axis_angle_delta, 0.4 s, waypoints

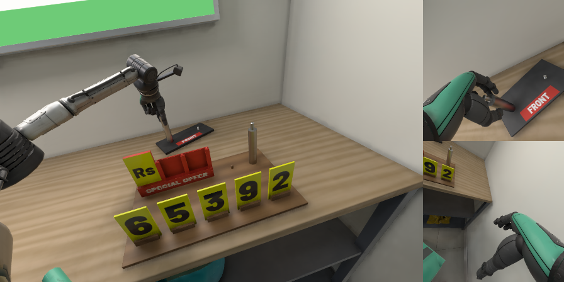R 248 -291 274, 0 0 -100, 99 17 0, 96, tips 15 -12 123, 21 106 124, 4 106 125, -13 107 122, -28 104 102. L 609 522 119, 1 -2 -100, -58 -82 1, 31, tips 15 -24 124, 24 -70 125, 6 -70 126, -10 -39 64, -22 -39 59. Base. Head 30 18. Camera 209 47 361, 70 48 -53, 48 -87 -14

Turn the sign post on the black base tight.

right position: 0.1 0.0 0.0
left position: 0.0 -0.1 -0.2; rotation: -0.01 0.01 1.00 47.3; gripper: 3.1; thumb: 0.0 0.0 0.0; index: 0.0 0.0 0.0; middle: 0.0 0.0 0.0; ring: 0.0 -0.1 0.1; little: 0.0 0.0 0.0
base: 0.0 0.0 0.0
